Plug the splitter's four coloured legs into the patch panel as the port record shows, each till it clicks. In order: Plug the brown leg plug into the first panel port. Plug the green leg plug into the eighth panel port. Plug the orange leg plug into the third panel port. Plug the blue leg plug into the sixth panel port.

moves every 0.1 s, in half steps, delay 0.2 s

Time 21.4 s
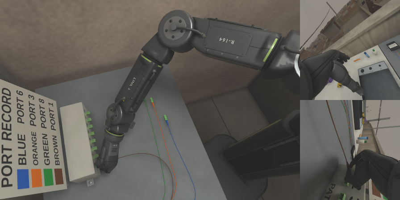C564 R464673272438574476530494405000t514530590i516547592m505537553r491536547l482535543e523594346 L550566181500600500578500563080t513510603i518411604m503410605r489410602l476412586e642522177

hold
R508500501
hold
hold
hold
R506500500t502515491i503485490
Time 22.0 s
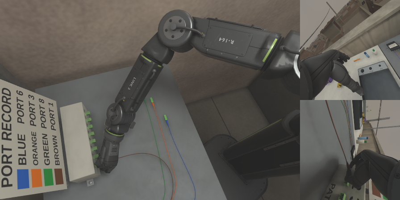C564 R464673272438574476530494405000t514530590i515548592m505537553r491536547l482535543e523594346 L550566182500600500578500563080t513510603i518411604m503410605r489410602l476412586e643522177

R504500499t500499500i500499500
Ri500501500
R503498499t500498500i499502500
Rt501498500i500503500
R503496499t501497500i500503500
R511484506t500494500i499506500m500499503r500498502l500499502
R519472514500502500500t500496500m500499506r500499503
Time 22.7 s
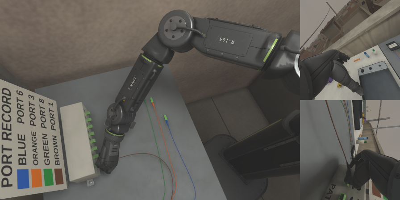C564 R465673272438574476530494405004t514528591i515550592m505537553r491536547l482535543e523594346 L550566182500600500578500562080t513510603i518411604m503410605r489410602l476412586e643522177

R526466523500512500500t500498500m500499506r500498505l501498505
R529468528500524500500m500500505r500499503
R533472536500532500500t500501500i500500499m500500504r500500502l500500503
R533476542500536500500r500500502l500500501
R534476551502538501500l500500502
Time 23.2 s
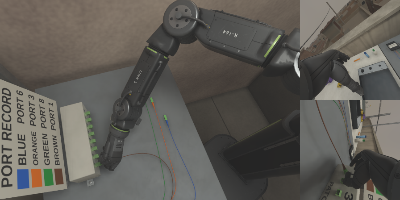C564 R468668276436574481522494403010t514524591i514555592m505536560r491534552l482533548e526591352 L550566182500600500578500562080t513510603i518411604m503410605r489410602l476412586e643522177

R534476563502542501500r500500502
R538476573501546503500
R540478578499548502500r500500501
R543482583499550502500
R545488588499550502500r500499501e515438518 Le498502499
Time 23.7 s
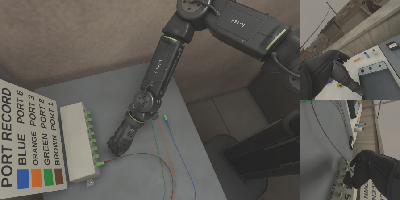C564 R476664289434575502491495400009t514524591i514555591m505536562r491534554l482533550e535589363 L550566182500600500578500562080t513510603i518411604m503410605r489410602l476412586e643522177

R546494592499550502500
R544498598499550502500
R543504600502550501500
R543510600502550501500
R540514597502550501500
